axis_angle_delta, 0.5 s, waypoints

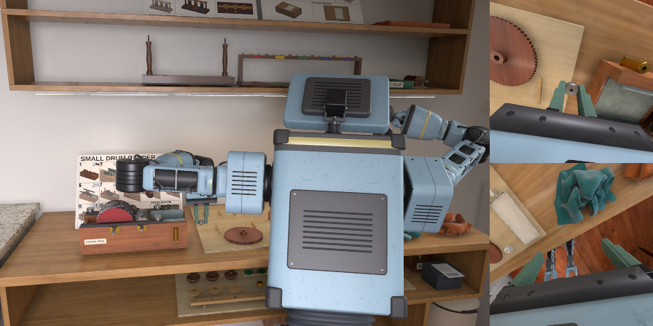R 381 -205 280, 0 0 -100, 0 -100 0, 110. L 292 432 83, 0 0 -100, -32 95 0, 22. Base. Camera -1116 146 654, 97 9 -24, 10 -99 2

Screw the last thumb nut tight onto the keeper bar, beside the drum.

right position: 0.0 0.0 0.0
left position: -1.5 9.6 7.0; rotation: 0.01 0.00 1.00 37.5; gripper: 0.0
